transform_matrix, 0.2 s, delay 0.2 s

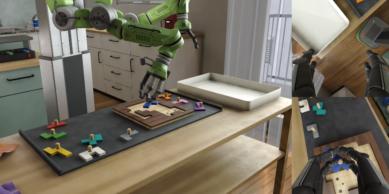R 529 -146 103, -23 -44 -87, -86 52 -4, 0, tips 18 -8 146, 18 5 146, -18 12 147, -18 -13 146. L 401 408 216, 9 -7 -99, -85 -52 -4, 126, tips 18 74 147, 18 -74 147, -18 -74 147, -18 74 147. Base. Camera 1186 -1064 484, -55 77 -32, 82 58 -2
right matrix: -0.464 -0.856 -0.228 0.529 -0.735 0.516 -0.441 -0.146 0.495 -0.038 -0.868 0.103; gripper: 0.000; thumb: 0.018 -0.008 0.146; index: 0.018 0.005 0.146; middle: -0.018 0.012 0.147; ring: -0.018 -0.013 0.146
left matrix: 0.515 -0.852 0.094 0.401 -0.850 -0.522 -0.075 0.408 0.113 -0.041 -0.993 0.216; gripper: 0.126; thumb: 0.018 0.074 0.147; index: 0.018 -0.074 0.147; middle: -0.018 -0.074 0.147; ring: -0.018 0.074 0.147
base: 0.000 0.000 0.000

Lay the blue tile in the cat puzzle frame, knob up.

right matrix: -0.211 -0.974 -0.077 0.544 -0.840 0.221 -0.495 -0.130 0.499 -0.039 -0.865 0.104; thumb: 0.018 -0.005 0.145; index: 0.018 0.002 0.145; middle: -0.018 0.006 0.145; ring: -0.018 -0.008 0.144
left matrix: 0.515 -0.852 0.095 0.400 -0.850 -0.522 -0.074 0.408 0.112 -0.042 -0.993 0.216
